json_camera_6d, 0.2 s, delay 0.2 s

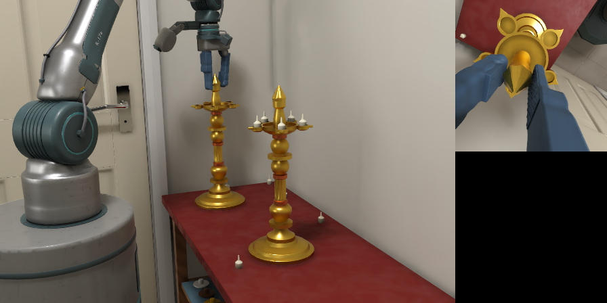R -49 -194 1562, 4 98 22, -86 14 -49, 29. Base. Camera 520, -3 -97 -22
{"arm": {"position": [-0.049, -0.194, 1.562], "rotation": [0.505, 0.170, -0.846, -0.862, 0.142, -0.486], "gripper": 0.029}, "base": [0.000, 0.000, 0.000]}

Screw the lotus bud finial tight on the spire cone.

{"arm": {"position": [-0.050, -0.196, 1.575], "rotation": [-0.391, 0.217, -0.894, -0.920, -0.060, 0.388], "gripper": 0.000}, "base": [0.000, 0.000, 0.000]}
